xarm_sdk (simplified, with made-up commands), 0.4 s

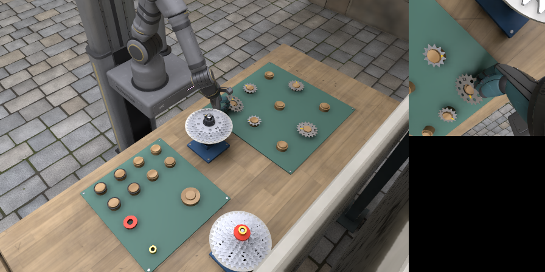R 360 147 44, 8 90 -42, -4 -42 -91, 0, tips 16 52 95, 17 64 106, 3 60 105. Base. Camera 915 -550 892, -45 46 -77, 70 71 1
arm.set_servo_cartesian([360.2, 147.3, 44.2, -114.9, 0.0, -5.1])
arm.set_gripper_position(0)
arm.move_thumb(15.8, 52.2, 95.3)
arm.move_index(17.1, 63.8, 105.7)
arm.move_middle(3.3, 60.0, 105.2)
base.move(0.0, 0.0, 0.0)

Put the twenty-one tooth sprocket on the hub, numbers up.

arm.set_servo_cartesian([360.3, 146.4, 62.0, -113.5, -0.3, -5.1])
arm.move_thumb(16.8, 53.9, 95.7)
arm.move_index(18.0, 57.6, 103.6)
arm.move_middle(4.3, 56.9, 104.0)
base.move(0.2, 0.2, 0.0)
